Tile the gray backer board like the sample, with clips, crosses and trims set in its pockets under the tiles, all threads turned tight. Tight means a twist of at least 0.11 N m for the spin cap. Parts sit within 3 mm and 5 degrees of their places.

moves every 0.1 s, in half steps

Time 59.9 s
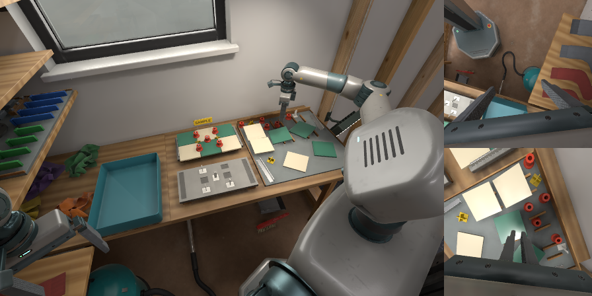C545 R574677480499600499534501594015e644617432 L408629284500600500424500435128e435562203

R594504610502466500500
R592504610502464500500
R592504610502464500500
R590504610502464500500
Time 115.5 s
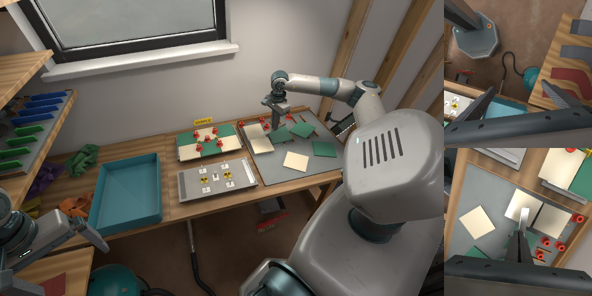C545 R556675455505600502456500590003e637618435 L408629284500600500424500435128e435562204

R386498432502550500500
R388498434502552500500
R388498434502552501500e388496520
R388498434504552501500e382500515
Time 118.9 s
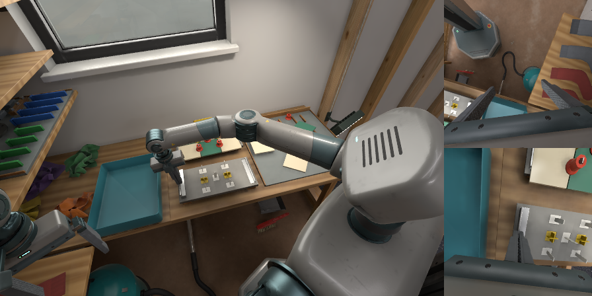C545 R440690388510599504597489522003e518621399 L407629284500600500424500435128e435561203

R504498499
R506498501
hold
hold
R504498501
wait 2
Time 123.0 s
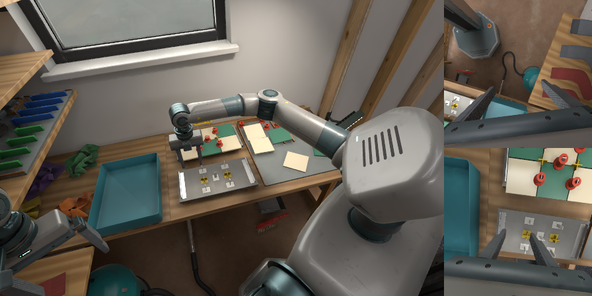C545 R456673399499600500598501522066e539613420 L408629284500600500424500435128e435561204

R621506578500502498540
R621506578500502498524
R624508580
R624508580
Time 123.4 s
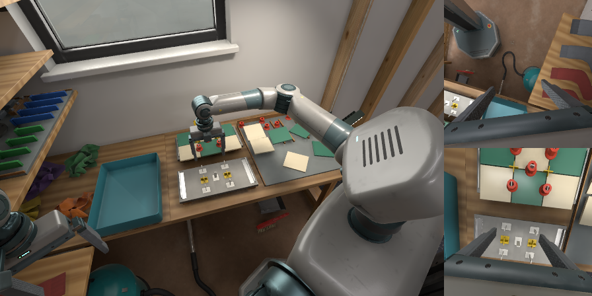C545 R478674413500600501598500521118e558614431 L407629284500600500424500435128e435561203

R624508580
R622506580
R622506580500502498500
R622506580
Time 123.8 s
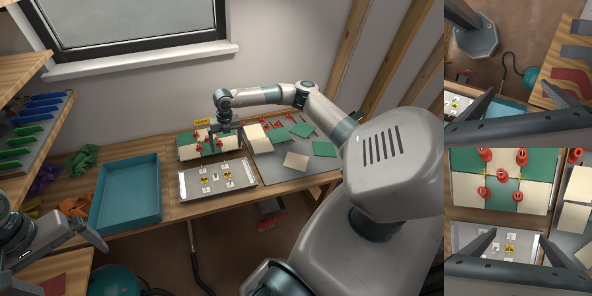C545 R497676426500600500598500520118e579616438 L408629284500600500424500435128e435561203

R621506578
R623506578500502500500
R624506580
R624506580500502500500
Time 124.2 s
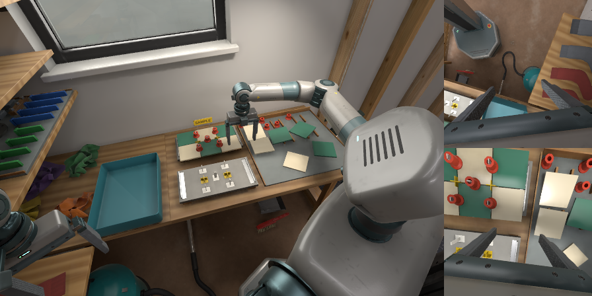C545 R516677439500600500598500519118e599617441 L408629284500600500424500435128e435562203

R622508580
R621508578500502500500
R612520572
R595542562
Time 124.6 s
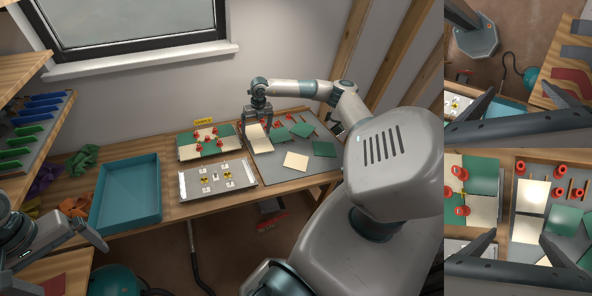C545 R535679452499600500598501518118e618619440 L408629284500600500424500435128e435562203

R568560544e551520490
R539562526e527518494 Le499500506
R517548510
R507528503
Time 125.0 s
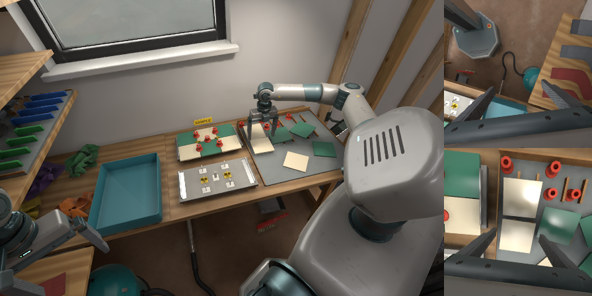C545 R542689456500600500598500518118e625621438 L408629284500600500424500435128e435562204

hold
hold
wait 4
R500498498
hold
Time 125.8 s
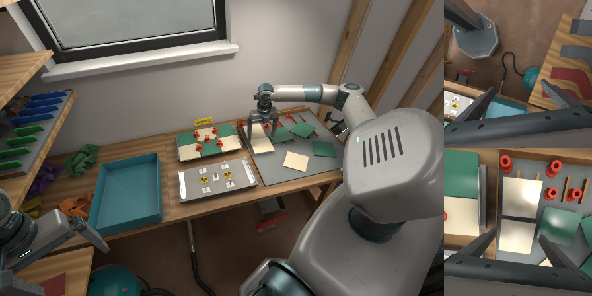C545 R542690456500600500598500518118e625622438 L408629284500600500424500435128e435562204

R500500498
hold
hold
R501514498
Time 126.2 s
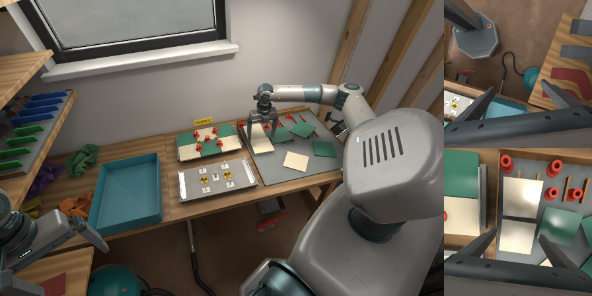C545 R541690456500600500598500518118e625622438 L408629284500600500424500435128e435562204

R501528498
R501538498
R501540498500502500500
R501538498
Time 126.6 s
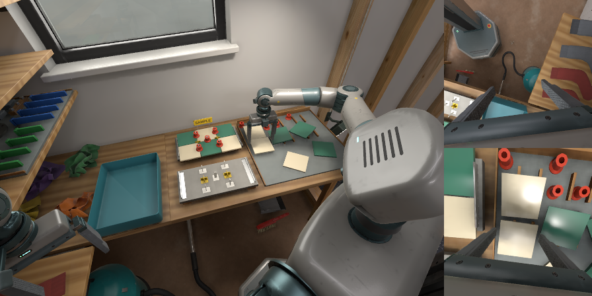C545 R541696456500600500598500518118e625624438 L408629284500600500424500435128e435562204

R501532498
R502520500500500500500
hold
hold
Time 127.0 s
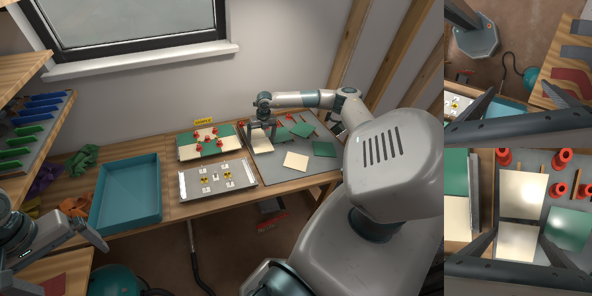C545 R541699456500600500598500518118e624626438 L408629284500600500424500435128e435562204

R501500498500500500460
R501498498500500500460
R501498498500500500460
R501498498500500500490
R501498498500500500490
R502498500500500500490
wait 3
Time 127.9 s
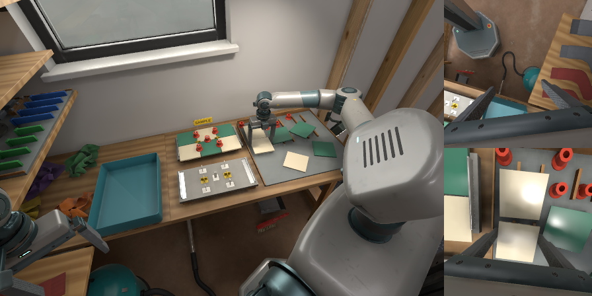C545 R541699456500600500598500518107e624626438 L408629284500600500424500435128e435562204

hold
R500470500
R500438498
R492398494
R482378486499500502500
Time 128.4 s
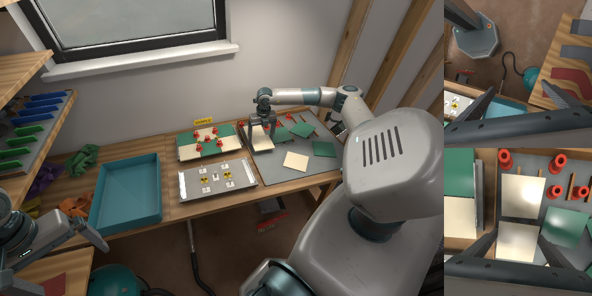C545 R541692456500600500598500517107e625624438 L408629284500600500424500435128e435562204

R451388466497498507500
R416416448497498513500e449470510
R389450430496498517500e429486511
R373472423496498519500e422494510
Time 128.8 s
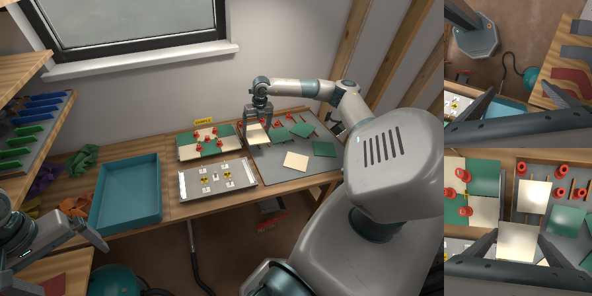C545 R530677449495600499598506518107e618618440 L408629284500600500424500435128e435562204

R370484418494496520500
R367490416495496522500
R367488416495496522500
R367488416495498522500
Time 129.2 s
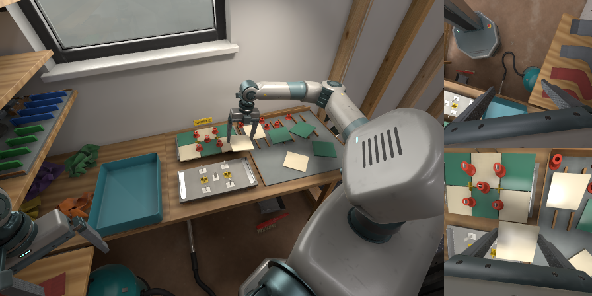C545 R509675436484599496597517520107e604619441 L408629284500600500424500435128e435562204

R369488416495498522500
R370488418495498522500
R375492423497498521500
R387500430496498519500e415514487
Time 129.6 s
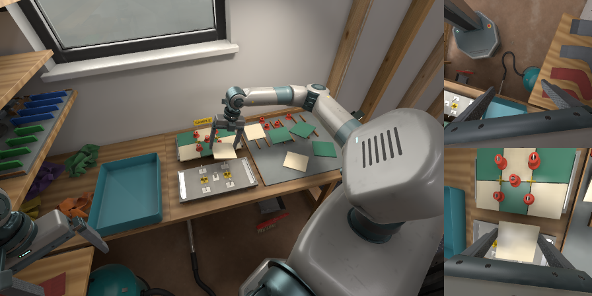C545 R487674423473596493594528520107e589622440 L407629284500600500424500435128e435562203

R418516447
R453528468498498509500
R482526486
R497516497
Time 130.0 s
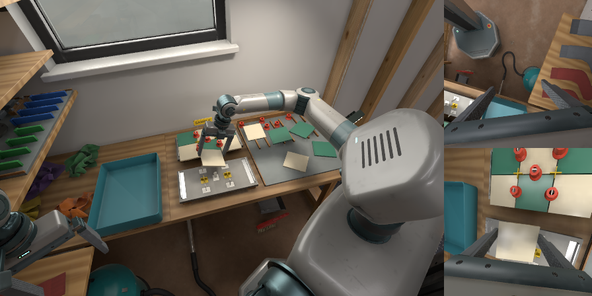C545 R476678416467594492592534521107e581624438 L407629284500600500424500435128e435562203

hold
hold
hold
hold
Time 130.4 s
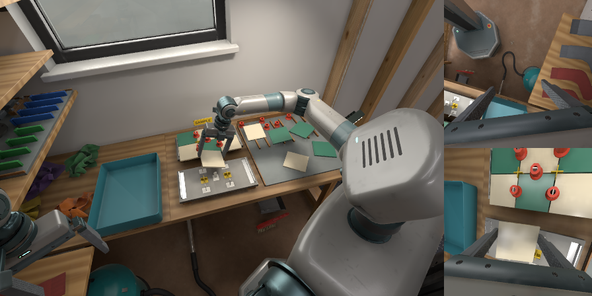C545 R476679416467594492592534521107e581625438 L407629284500600500424500435128e435562203

hold
R504496501
R506496501
hold
hold
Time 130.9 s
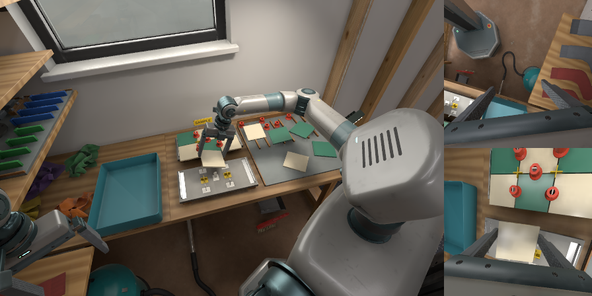C545 R477679416467594492592534521107e582625438 L407629284500600500424500435128e435562203

hold
hold
R502514500
R502530500
R502546500
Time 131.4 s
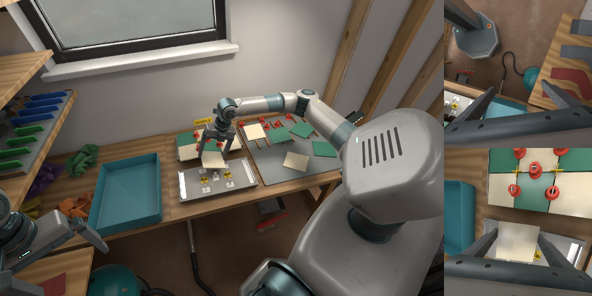C545 R477681416467594492592534521107e582626438 L407629284500600500424500435128e435562203

R502550501
R502544501
R502534500502502500500
R504524499502502491500
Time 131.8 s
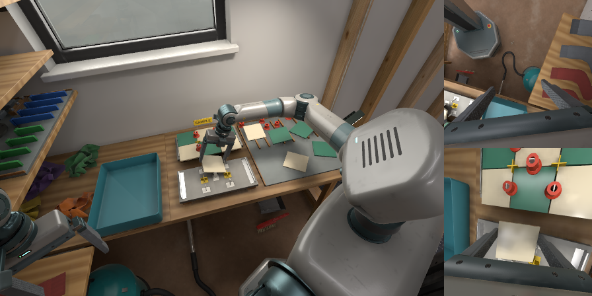C545 R476689417467594493592534520107e582630438 L407629284500600500424500435128e435562203

R504518499504500483500
R504512501505500478500
R504508501505500478500
R504508501505500478500
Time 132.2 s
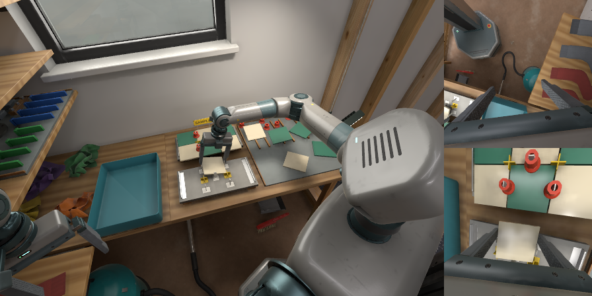C545 R477691417478597495595522521107e576629436 L407629284500600500424500435128e435562203

R506510499505500478500
R504512499506500474500
R503514497508500471500
R501512498506500474500
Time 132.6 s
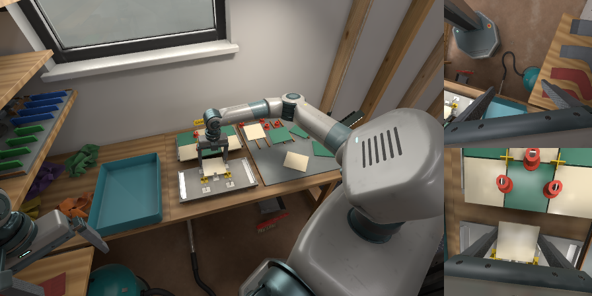C545 R477694417493600498597507522107e567627434 L407629284500600500424500435128e435562203

R501508498505500478500
R501504498
R503502495
hold
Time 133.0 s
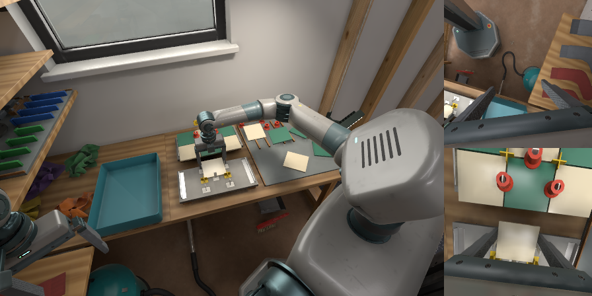C545 R477695416500600500598500522107e561626431 L407629284500600500424500435128e436562203

R503500497
hold
hold
hold
R502498500500500500511
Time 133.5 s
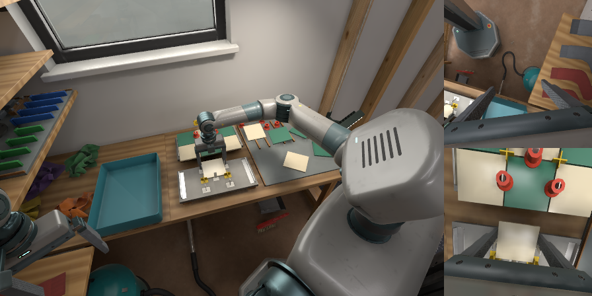C545 R477696416500600500598500522107e561626431 L407629284500600500424500435128e436562203

hold
hold
hold
R502494500
R502470500
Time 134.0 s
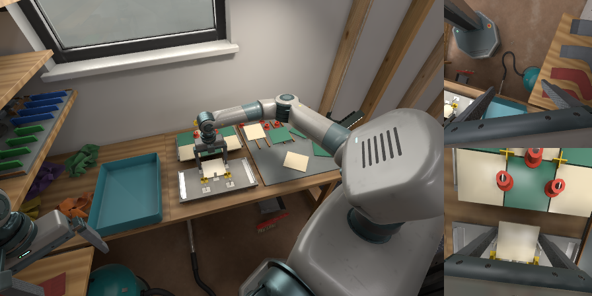C545 R477695416500600500598500522118e560626431 L407629284500600500424500435128e435562203

R504440499
R506402501
R516382507500498500500
R548390520500494498500
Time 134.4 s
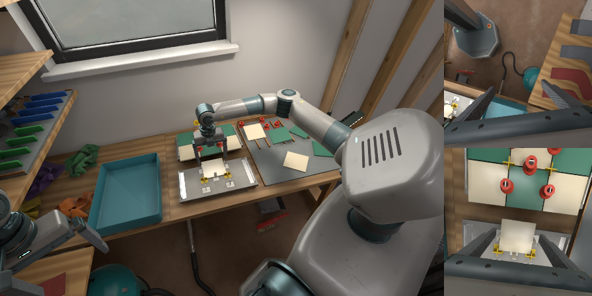C545 R477683416500600500598500522118e561620432 L407629284500600500424500435128e435562203

R582416536501490498500
R615454551501488496500
R631482560501486496500
R638498562499484494500e626494530
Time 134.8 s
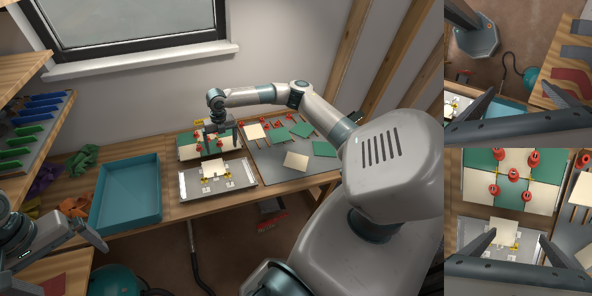C545 R489673422501600501596499527118e575614437 L408629284500600500424500435128e435562203

R640504562499484494500e625498524
R640504562501484494500
R639506560501484494500
R640506562501484494500
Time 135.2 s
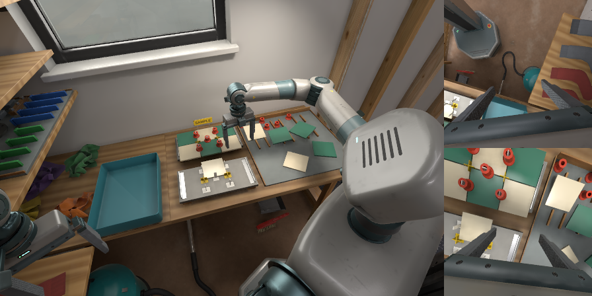C545 R514674433504600501593496537118e596614440 L407629284500600500424500435128e435562203

R640506562499484494500
R640506562499484494500
R640506562501484494500
R640506562501484494500
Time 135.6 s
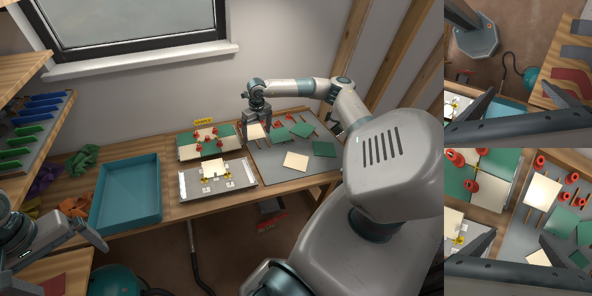C545 R536675443507600501589493545118e616615440 L408629284500600500424500435128e435562203

R640506562501484494500
R638506562499484494500e611500472
R637506560499484494500e606496469
R638504562501484494500
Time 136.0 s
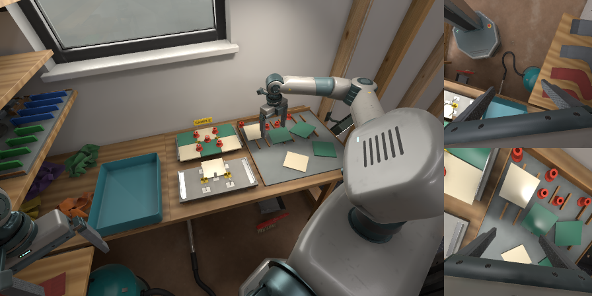C545 R558676454510600502584491553118e635615436 L408629284500600500424500435128e435562203

R639506560501484494500
R640504562501484494500
R639506560499484494500
R638504562499484496500
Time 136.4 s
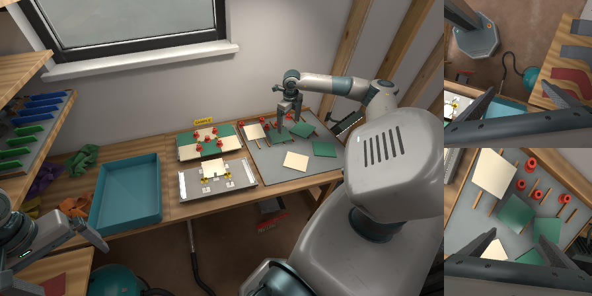C545 R580677464512599502579489560118e651616429 L408629284500600500424500435128e435562204

R635508561501484496500
R626520557501486496500
R612536548501488494500
R582546532
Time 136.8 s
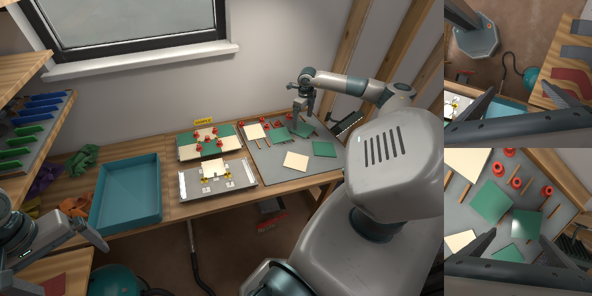C545 R601680473514599503573487567118e662617423 L408629284500600500424500435128e435562204

R552546519
R525534509
R509516502500498500500
hold
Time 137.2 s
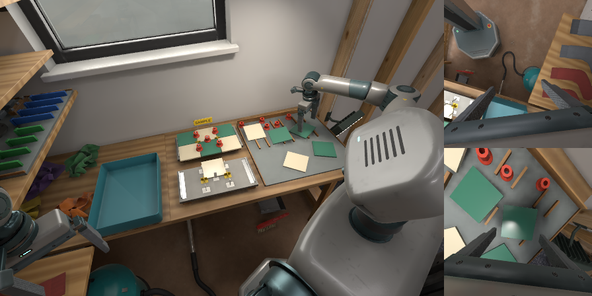C545 R607687476515599503572486568118e664618421 L408629284500600500424500435128e435562204

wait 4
R499498496
hold
R497498497
hold
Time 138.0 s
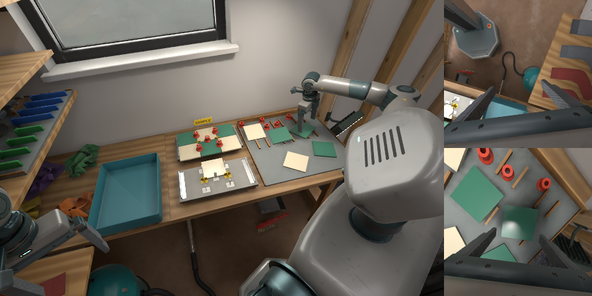C545 R607687476515599503572487569118e664618421 L408629284500600500424500435128e435562204

R500498498
hold
hold
R504516499
R508534500
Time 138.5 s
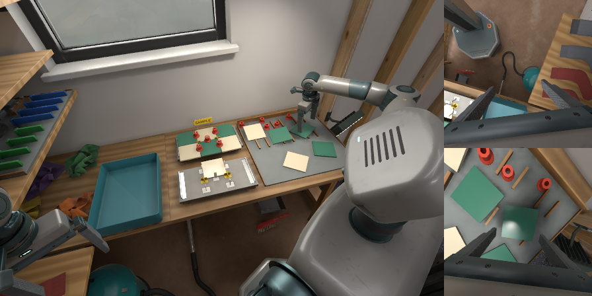C545 R607687476515599503572487569118e664618422 L408629284500600500424500435128e435562204

R511548502
R511550502
R511546502
R508540500
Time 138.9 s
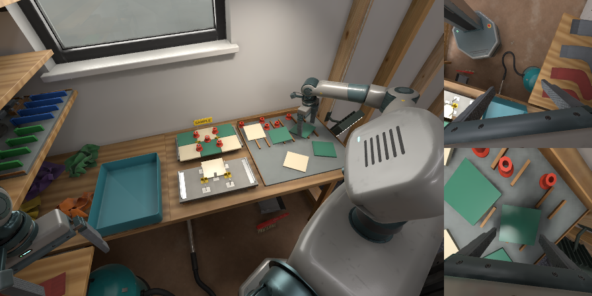C545 R608694476515599503572487569118e664620421 L408629284500600500424500435128e435562204

R506526501
R502514500
hold
R500500498502500500460
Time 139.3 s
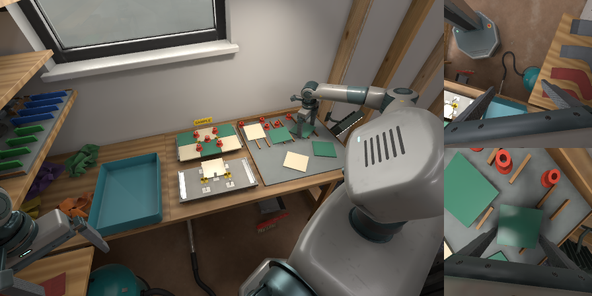C545 R609699476515599503572487569118e664620421 L408629284500600500424500435128e435562204

R500498498502500500460
R501498498500500500460
R501498498500500500490
R501498498500500500490
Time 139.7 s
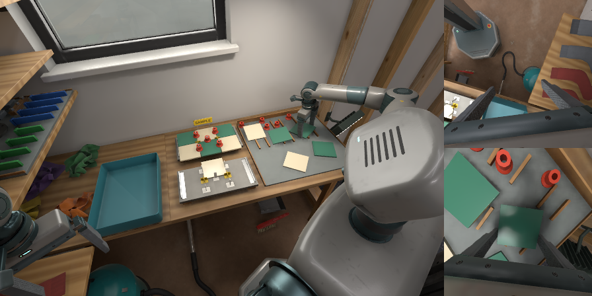C545 R609699476516599503572486569107e664620421 L408629284500600500424500435128e435562204

R501498498500500500490
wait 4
R497470497
R491440496
R480402492e497476505
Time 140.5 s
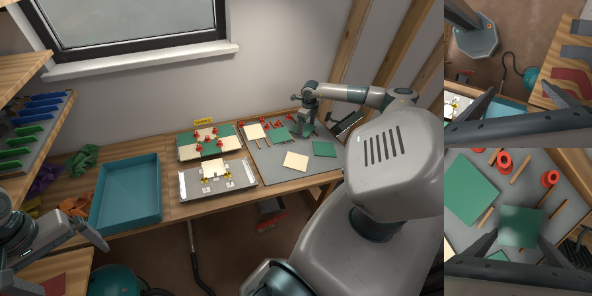C545 R609698476516599503571487569107e665620421 L408629284500600500424500435128e435562204

R470382485500502502500
R446390463501504504500
R420416441500508508500
R402448422498512511500
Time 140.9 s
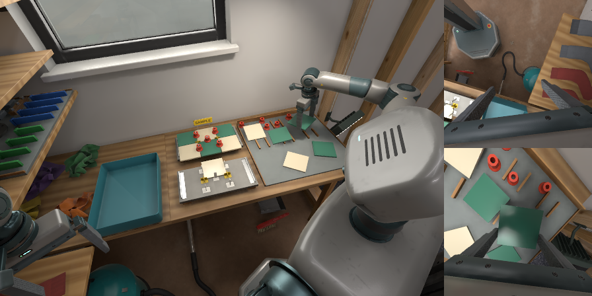C545 R601679472514599503573488567107e663616422 L408629284500600500424500435128e435561204

R389474411499514513500
R385486406497514515500e464496523 Le500498502
R385494404497514515500e460496522
R384494402495514515500e455496527
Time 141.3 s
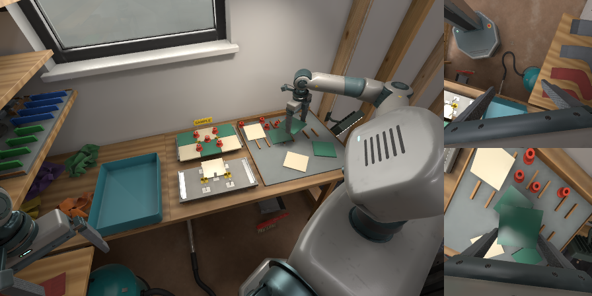C545 R583676457507600502579493561107e658615426 L408629284500600500424500435128e435561204

R384494402495516515500e447500529
R383494402495516515500e439498531
R383496404497516515500
R383494404495514515500
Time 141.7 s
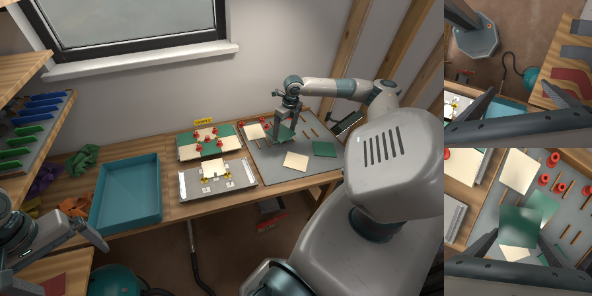C545 R567676444500600500583500555107e649615430 L408629284500600500424500435128e435561204

R383494404495514515500
R385494404495514514500
R385494404495514514500e407502534
R385494404495514514500e402500529
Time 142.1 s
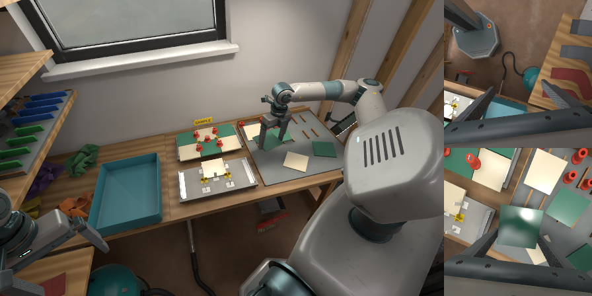C545 R546675427492600498588508547107e636616436 L408629284500600500424500435128e435561204

R385494404495514515500e397500526
R385494404495516515500e392502523
R385492404493516516500e385504519
R385492404493514514500e380502516
